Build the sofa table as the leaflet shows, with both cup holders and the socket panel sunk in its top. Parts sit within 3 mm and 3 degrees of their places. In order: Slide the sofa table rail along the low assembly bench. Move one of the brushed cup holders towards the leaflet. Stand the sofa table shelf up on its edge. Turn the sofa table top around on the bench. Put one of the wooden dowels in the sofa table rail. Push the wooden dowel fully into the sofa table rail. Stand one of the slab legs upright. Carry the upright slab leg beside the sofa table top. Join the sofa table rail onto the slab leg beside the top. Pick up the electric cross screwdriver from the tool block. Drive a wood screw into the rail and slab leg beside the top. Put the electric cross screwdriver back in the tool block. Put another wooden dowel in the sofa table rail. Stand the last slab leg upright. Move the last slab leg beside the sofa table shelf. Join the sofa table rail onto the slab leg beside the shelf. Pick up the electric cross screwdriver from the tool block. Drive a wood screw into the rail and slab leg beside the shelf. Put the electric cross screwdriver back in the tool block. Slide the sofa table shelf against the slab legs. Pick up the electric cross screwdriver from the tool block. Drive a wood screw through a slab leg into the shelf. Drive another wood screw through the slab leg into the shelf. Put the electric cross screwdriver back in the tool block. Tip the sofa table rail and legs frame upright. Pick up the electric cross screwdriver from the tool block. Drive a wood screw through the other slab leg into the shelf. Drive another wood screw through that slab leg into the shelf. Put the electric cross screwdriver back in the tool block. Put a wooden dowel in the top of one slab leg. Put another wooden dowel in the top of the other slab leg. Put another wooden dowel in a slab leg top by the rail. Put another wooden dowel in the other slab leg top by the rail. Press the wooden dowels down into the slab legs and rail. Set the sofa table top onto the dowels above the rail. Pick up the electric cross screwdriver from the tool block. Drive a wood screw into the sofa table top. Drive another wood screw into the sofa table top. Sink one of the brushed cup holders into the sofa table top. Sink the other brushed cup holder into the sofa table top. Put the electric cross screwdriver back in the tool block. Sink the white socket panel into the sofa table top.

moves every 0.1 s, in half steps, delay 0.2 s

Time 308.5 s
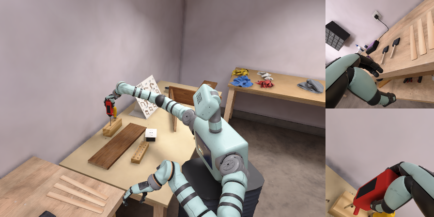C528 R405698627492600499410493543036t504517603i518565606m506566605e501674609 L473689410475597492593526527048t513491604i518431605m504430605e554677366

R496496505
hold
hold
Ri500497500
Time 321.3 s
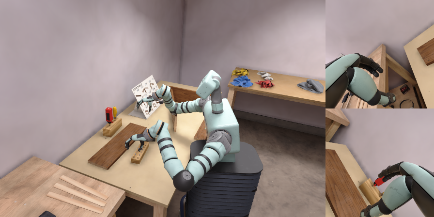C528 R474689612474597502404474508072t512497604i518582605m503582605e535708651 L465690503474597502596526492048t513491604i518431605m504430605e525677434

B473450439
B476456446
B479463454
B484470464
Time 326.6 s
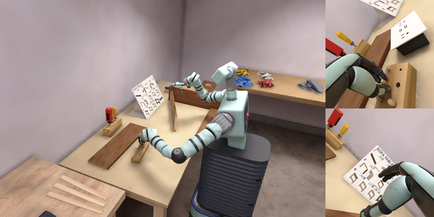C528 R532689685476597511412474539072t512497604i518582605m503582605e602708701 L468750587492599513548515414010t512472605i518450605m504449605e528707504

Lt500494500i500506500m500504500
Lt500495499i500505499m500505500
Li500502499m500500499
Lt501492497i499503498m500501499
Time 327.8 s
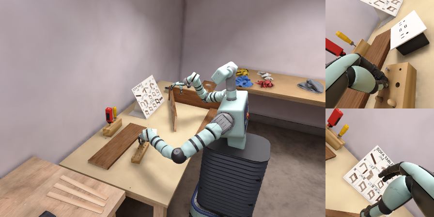C528 R532689685476597511412474539072t512497604i518582605m503582605e602708702 L468750587492599514548516414000t513465604i518458605m503452605e528707504

L502484501
L504474501
L507464498
L510450495i500501499
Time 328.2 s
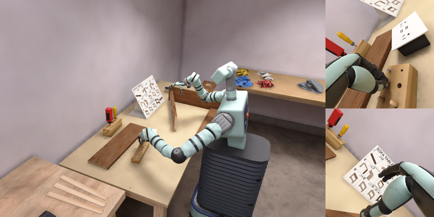C528 R532689685476597511412474539072t512497604i518582605m503582605e602708702 L468749587492599513549515414000t513465604i518458605m504452605e528706504

L514436494m500505497
L519428494t500493497
L519434494t500492497i500502499m500506497
L514450494
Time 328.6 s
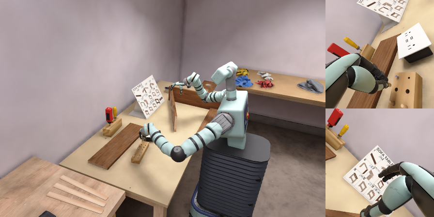C528 R532689685476597511412474539072t512497604i518582605m503582605e602708702 L471737586492599514549516414000t513465604i518458604m503452605e527701501

L509470497
L504486499t501492497i499504498m501503499
Lt500495498i499502499m501502499
hold
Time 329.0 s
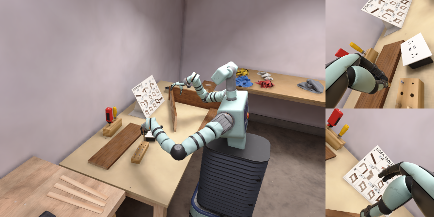C528 R532689685476597511412474539072t512497604i518582605m503582605e602708702 L473728585492599513549516414000t513464604i518458604m503452605e526695498

Lm500503499
R499498496 Lm500504499
R493502489500496500500
R486510479499492502500 Lt501494498
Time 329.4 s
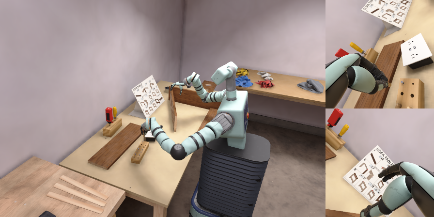C528 R532689685476597511412474539072t512497604i518582605m503582605e602708702 L473728585492599514548516414000t513464604i517458604m503451605e526695498

R475518467499490502500
R464524455501488503500 Li500503499
R455530445501484503500
R448536439499480502500
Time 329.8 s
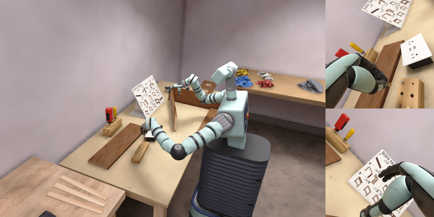C528 R527693679475596509410473534072t512497604i518582605m503582605e599710698 L473728585492599513549515414000t513464604i517458604m503451606e526695498

R443538435499480504500 Lt501493498
R444538433501480504500
R444540433501480504500 Lt501494498i500502499
R444540433499480504500 Lt501495498
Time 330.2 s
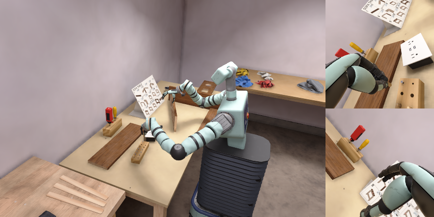C528 R514702665473596506406472521072t512497604i518582605m503582605e594715690 L473728585492599513549515414000t512464604i518458604m503451606e526695498

R444538433499478504500
R444538433498478506500
R444538433498480506500
R443540435501480504500
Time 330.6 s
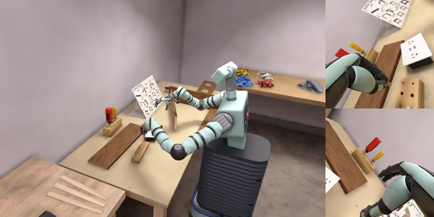C528 R501711650471596501405471505072t512497604i518582605m503582605e588717683 L473728585492599513549515414000t512464604i518457604m503451606e526695498

R443540435501478504500
R443538435499478504500
R444536438498480506500
R453532445498484506500
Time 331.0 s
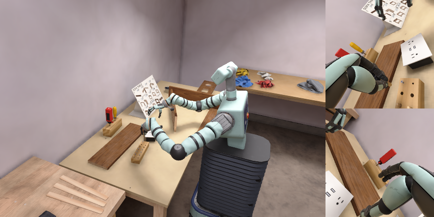C528 R487721635469595497406469490072t512497604i518582605m503582605e582716675 L473728585492599513549515414000t512464604i518457604m503451606e526695498

R462526454499486504500
R471518465499488502500e476474484
R482510477499492502500e480472496
R490504491e488482498
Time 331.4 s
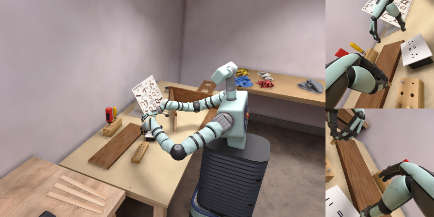C528 R476728622468594493408467478072t512497604i518582605m503582605e576713666 L473728585492599514549516414000t512464604i518457604m503451606e526695498

hold
R502496501
hold
hold
hold
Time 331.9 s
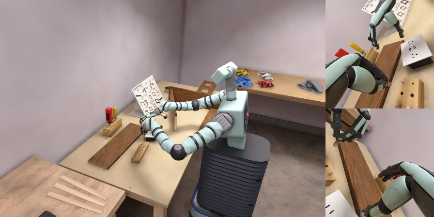C528 R474730620467594492409466476072t512497604i518582605m503582605e573709666 L473728585492599514548516414000t512464604i518457604m503451606e526695498

hold
R504498506
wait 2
R510492507 L504492501
R518486516500504500500 L506488500502496501500
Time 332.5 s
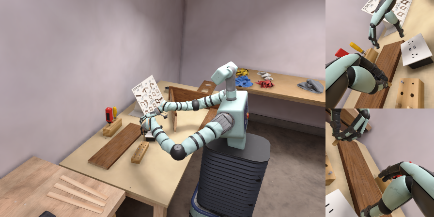C528 R474730621467594492409466476072t512497604i518582605m503582605e573709666 L473728585492599514548516414000t512464604i518457604m503451606e526695498

R527480528498508499500 L510480501501492503500
R536474539499512497500 L513472500501490503500
R547466551501514498500 L515466501502486501500
R556462560501518498500 L516462501502482501500
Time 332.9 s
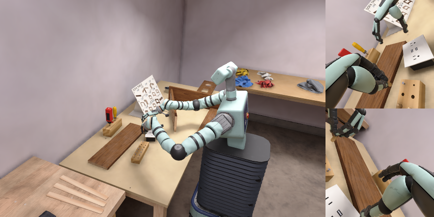C528 R478727625467594493408466480072t512497604i518582605m503582605e575711669 L474725585491599514552517416000t512464604i518457604m503451606e526694497

R559458563499520497500 L516458501501482503500t501494498
R561454566499520496500 L517456499501482503500t501493498i499503499
R562454568499520496500 L517456499501480503500t501492497i499504499m500504498
R564456569501520496500 L519458500501480503500
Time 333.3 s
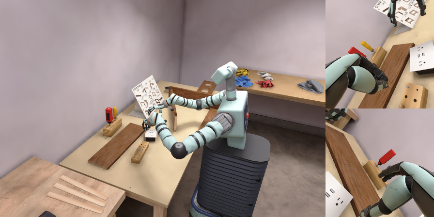C528 R490719639467595497406467493072t512497604i518582605m503582605e582714678 L477717585488598514562518424000t512464604i518457604m503451606e527690495

R562456568501522496500 L518458502503482503500
R562456568499522496500 L518456502503482503500
R562456568499520496500e529484541 L519456500501480503500
R562454568501520496500 L517458499501480503500
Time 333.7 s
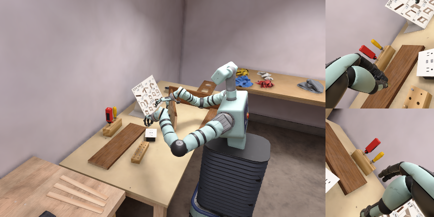C528 R504709654469595502405469509072t512497604i518582605m503582605e590714687 L480708585484598514573521435000t512464604i518457605m503451605e526686494

R562454568501522496500 L516458501501482503500t502494498i500503498
R562456568499522496500 L518458502502482501500t501495499i500502499
R561456566499520496500 L519458500502482501500
R557458563501518496500 L517460499501482503500
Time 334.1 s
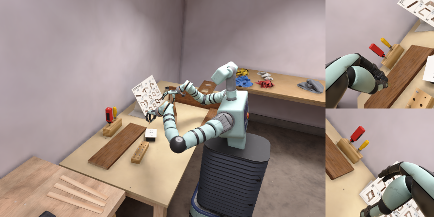C528 R517700669472596506407471524072t512497604i518582605m503582605e597711696 L484699585480597513581524447000t512464604i518457604m503451605e524681495

R550462554501516496500 L515466501501484503500i499503499m501503499
R541470543499514496500 L511472499501488503500t501494498
R528478530499510497500 L509480499500492500500
R519484519501506498500 L506486500500494500500
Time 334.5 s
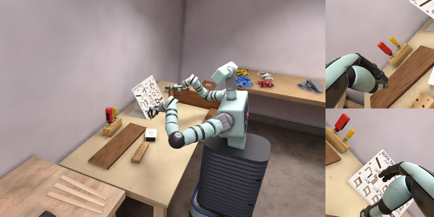C528 R529692682475596509410473535072t512497604i518582605m503582605e604705704 L487692585477597511587526458000t512464604i518458605m503451606e522676498

R510490509 Lm500504498
hold
Li500503499
L503496499
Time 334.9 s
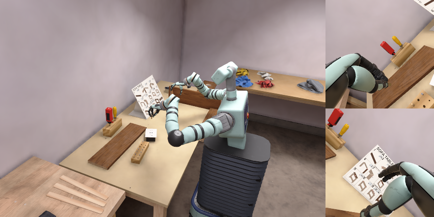C528 R532690686476597510412474539072t512497604i518582605m503582605e607701708 L487690585476597511588526461000t512464604i517458605m503451606e521673499

Lt501494498
hold
hold
R503498497
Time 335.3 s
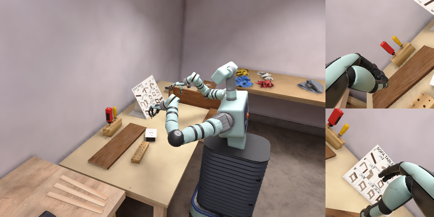C528 R532690686476597510412474539072t512497604i518582605m503582605e607701708 L487690585476597511588526461000t512464604i518458605m503451605e521673499

hold
hold
hold
Rt501492499i500490501m500488500
Rt501491499i500486502m500489501
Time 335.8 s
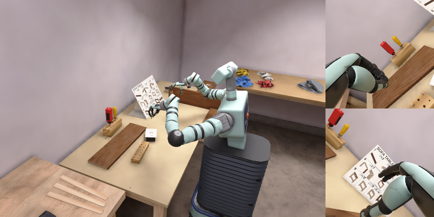C528 R532690686476597510412474539072t512497604i518582605m503582605e607701708 L487690585476597511588526461000t512464604i518457605m503451605e522673499

Rt501491498i502487501m499491501
Ri502486500m500487498
Ri501486499m501487497
Ri500486498m501487497
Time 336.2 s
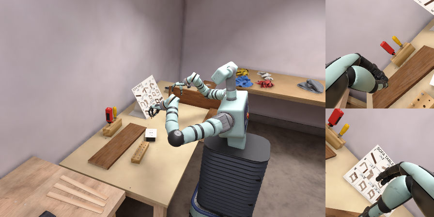C528 R532690686476597510411474539069t513488603i519568607m503571606e607701708 L487690585476597511588526461000t512464604i518457605m503451605e522673499

Ri499487497m501488496
Ri498487496m500488495
Ri498487495m500488494
Ri498488494m500489493
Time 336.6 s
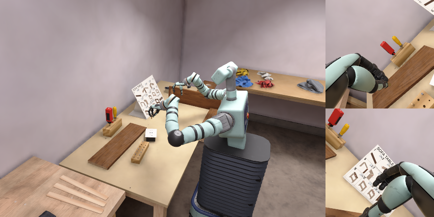C528 R532690686476597510411474539053t513486602i519551604m504553601e607701708 L487690585476597511588526461000t512464604i518457605m503451605e522673499

Ri499488494m500490493
Ri499489493m500490492
R503494499i499492494m501491492 L503494499
R503480497i499495495m501492491e522446522 L504482499e502486501
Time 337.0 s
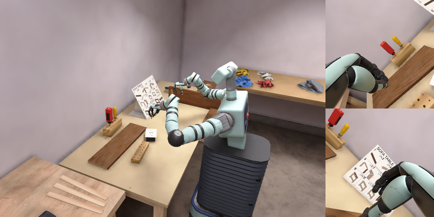C528 R532690686476597510411474539038t513486602i517535597m504539593e607701708 L487690585476597511588526461000t512464604i518457605m503451605e522673499

R505462497501500503500i500497496m500493491e547388538 L505464497e509460497
R507452498i500498496m500493490e550374529 L507452498501500503500e514446496
R506454500i500499496m500494490e539388515 L506454500e513450500
R502466501498500499500i500499496m500495490e530412505 L500468500500500500500e510460503
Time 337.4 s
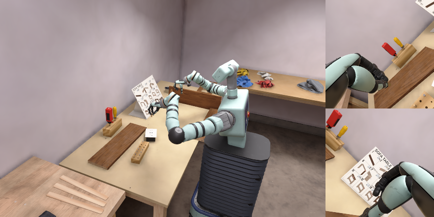C528 R532685685476596512412473539030t513486602i516528590m505529581e612688713 L487684585476596511588526461000t512464604i518457605m503451605e523669498

R497488503i500499496m500497492e518440504 L496488501499500497500e507480504
R497502503498500499500i500498496m500499494e510472503 L496500501e501496503
R497502501498500499500i500499496m500501496
Ri500499496m500501496
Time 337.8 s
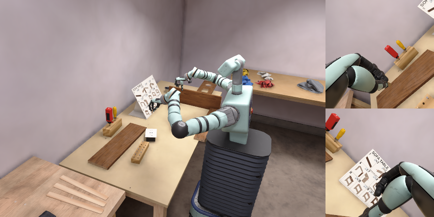C528 R532679686476596511412474539026t513486602i516526585m505523570e620668715 L488679585476597511588526461000t512464604i518457605m503451605e525659498

Ri500499496m500502496
Ri500500496m500502496
Ri500500496m500502497 B499497500
R503496499i500500496m500502497 B496490500
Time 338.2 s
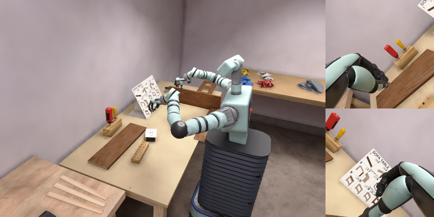C528 R532680686476597510412474539026t513486602i516525580m505525564e620667715 L487679585476597511588526461000t512464604i518457605m503451605e525659498

Ri500500496m500502497 B492480499
Ri500500496m500502497 B488471499
Ri500500496m500502497 B484463499
Ri500500496m500503497 B481455499
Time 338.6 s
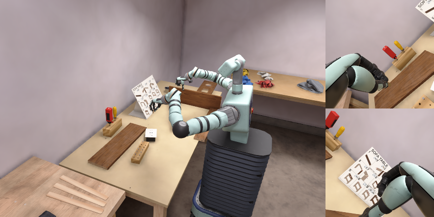C528 R536680690477597511412474539028t513486602i516525574m505528560e624667719 L491680589477597511588526461000t512464604i518457605m503451605e528659502

Ri500501496m500503497 L506496502 B478449499
Ri500501496m500503497 B476444499
Ri500501497m500503498 B475441498
Ri500501497m500502498 B475440498
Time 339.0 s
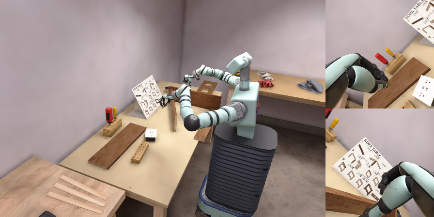C528 R551680704476597511412474540029t513486602i516525570m505531556e640667733 L506679603476597511588526461000t512464604i518457605m503451605e544659516

Ri500501497 B475440498
Ri500501497 B476442499
Ri500502497 B477446499
Ri500502497 B479451498
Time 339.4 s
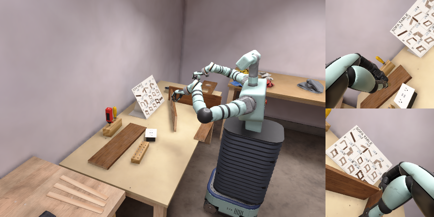C528 R576680727476597511412474540032t513486602i516527565m505534554e661667753 L530679627476597511588526460000t512464604i518457605m503451605e564659537

Ri500502497 B482457499
Ri500502497 B486465499
Ri500502497 B489474499
Ri500502497 B493484500
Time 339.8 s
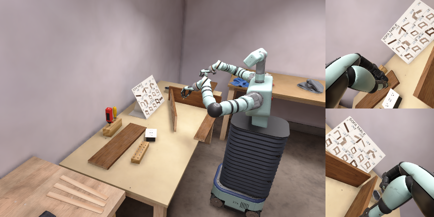C528 R593680743476597511412474540033t513486602i516529561m505534554e679667769 L547679643476597511588526460000t512464604i518457605m503451605e582659553

Ri501502497 B497493500
Ri501502497
Ri501502497
Ri500502498
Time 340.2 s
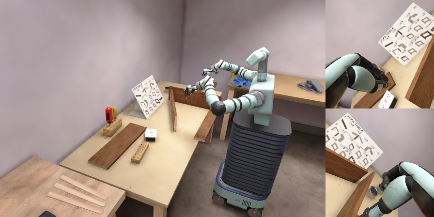C528 R598680747476597511412474541034t513486602i517532557m505534554e686667775 L552679647476597511588526460000t512464604i518457605m503451605e588660559

Ri500502498
hold
Ri500501499
hold
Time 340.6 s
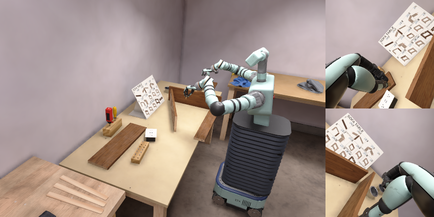C528 R598680747477597511412474541035t513486602i517534554m505534554e686667775 L552679647476597511588526460000t512464604i518457605m503451605e588659559

hold
R506502500500498500500 L503502497501498496500
R513506504500494500500 L504508493502496492500
R522512511500490500500 L506518489502494488500
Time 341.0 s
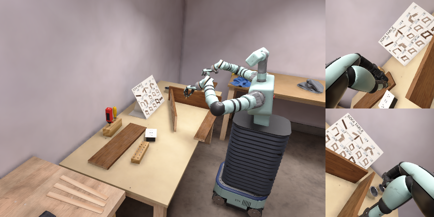C528 R598680747477597511412474540036t513486602i517535553m505534554e686667775 L552680647477597511588526460000t512464604i518457605m503451605e588659559

R527522513498486499500 L509526486502492482500
R534530517498480499500 L510534482504488474500
R539534521498478499500 L509540478505486470500
R544536520498476499500 L512546475505486470500
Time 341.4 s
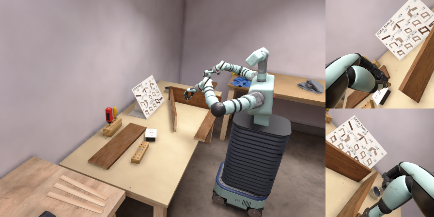C528 R603684749476597508409475532036t513486602i517535553m505534554e694668776 L553685644488599512593515465000t512464604i518457605m503451605e589660558

R544538520498476499500 L512546475505484470500
R542538520496476499500 L512544475506484468500
R540538519496476499500 L513544473506484468500
R541538517498476499500 L515544473506482468500
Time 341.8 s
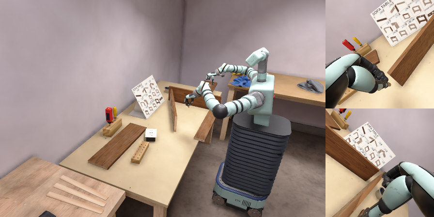C528 R612693754475597502404475515036t513486602i517535553m505534554e711669777 L556696639510598517597494477000t512464604i518457605m503451605e591661554

R541538515498476499500e547496490 L515544473504482470500
R539538515498476499500 L515544473504482470500
R538540512496476499500 L517542474505480470500
R538540512496476499500 L517540474505480470500
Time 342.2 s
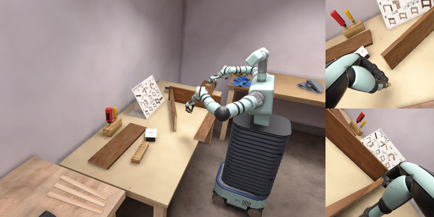C528 R621702758476597495403476497036t513486602i517535553m505534554e725666775 L560706634530592523595471490000t512464604i518457605m503451605e594663550

R537538510498476499500 L517540472505480470500
R535538507499476497500 L519540473503480472500
R534538505499476497500 L519540473503480472500
R533538502498476499500 L519538475505478472500
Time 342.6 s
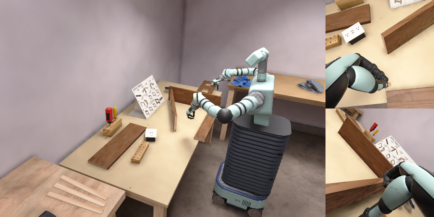C528 R629712760478597489405476480036t513486602i517535553m505534554e732669772 L564716628547582533587450502000t512464604i518457605m503451605e596665547

R534536500498476499500 L519536473505478472500
R532536498498476499500 L520536471503478472500
R530538497498476499500 L519536473503478472500
R529538495498476499500 L519536473502478473500
